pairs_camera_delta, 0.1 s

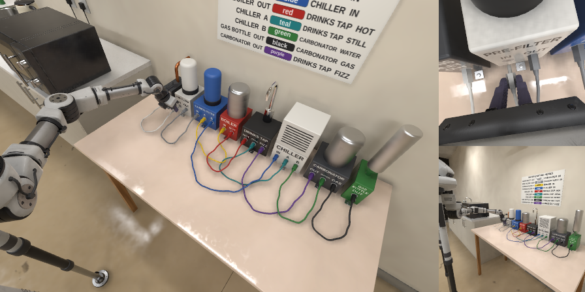R -247 -204 1172, 22 32 92, 83 44 -35, 18. Base. Camera 829, 3 -65 -76

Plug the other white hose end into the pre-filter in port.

position x=+4 y=-2 z=+3 rotation rx=+0.0 ry=-0.2 rz=-0.3 grip=-18 | base forward=+0 left=+0 turn_left=+0.0
